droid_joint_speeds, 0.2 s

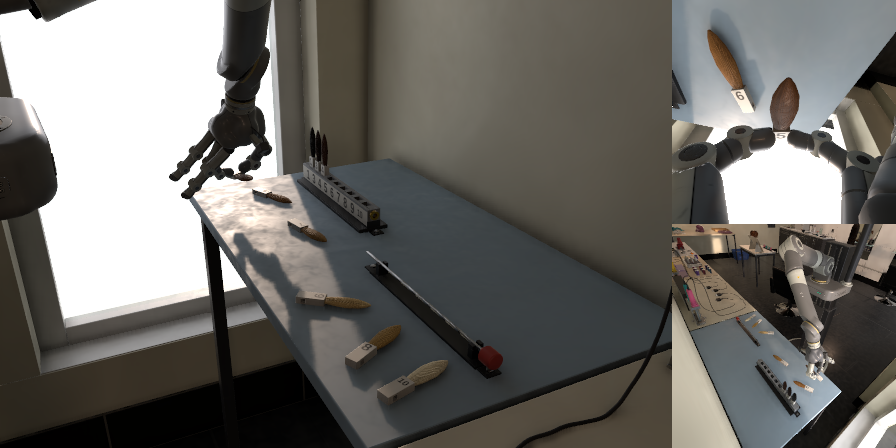R joints -1 67 48 94 136 -31 67, 540 442 69, 1 41 -91, -99 -12 -6, 12, tips 0 -22 158, 30 125 157, 0 14 160, -30 123 158. Torso joints 891. Camera 130 -786 500, 43 81 -40, 88 -48 -2

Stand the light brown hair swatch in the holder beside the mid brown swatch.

[-0.18, -0.25, -0.10, -0.03, -0.09, -0.40, -0.06, 1.00, 0.000, 0.000, 0.000, 0.000, 0.000, 0.000, 0.000, 0.000, 0.000, 0.000, 0.000, 0.000, 0.000]
